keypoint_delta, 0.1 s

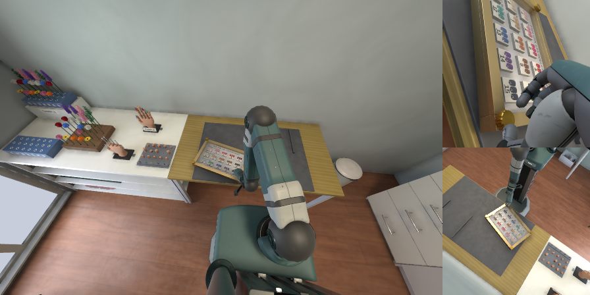R 120 906 373, 17 98 7, -41 0 91, 16, tips 17 25 106, 17 68 108, 6 44 74. Base. Camera 967, 0 83 56, 100 0 0

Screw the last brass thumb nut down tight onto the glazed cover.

R501505501500500495497500503t500500500i501500500m500500500 B500500500
